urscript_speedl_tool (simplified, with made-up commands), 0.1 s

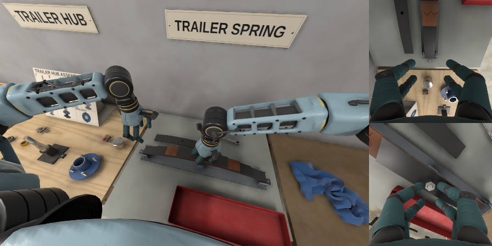R 84 476 220, 0 100 0, 94 0 35, 24, tips 19 -19 131, 19 20 132, -19 18 130, -19 -18 130. L -175 400 296, 0 100 0, -23 0 -97, 57, tips 19 37 131, 19 -36 131, -19 -36 131, -19 37 131. Base. Camera 611, 0 76 65, 100 0 0

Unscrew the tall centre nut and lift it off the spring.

right: speedl(in_tool([0.005, -0.035, 0.004, 0.00, 0.00, 2.25]), a=5)
right: rq_move(199)
right: set_thumb([0.000, 0.000, 0.000])
right: set_index([0.000, 0.000, 0.000])
right: set_middle([0.000, 0.000, 0.000])
right: set_ring([0.000, 0.000, 0.000])
left: speedl(in_tool([0.000, 0.000, 0.000, 0.00, 0.00, 0.00]), a=5)
left: rq_move(123)
left: set_thumb([0.000, 0.000, 0.000])
left: set_index([0.000, 0.000, 0.000])
left: set_middle([0.000, 0.000, 0.000])
left: set_ring([0.000, 0.000, 0.000])
set_base([0.000, 0.000, 0.00])
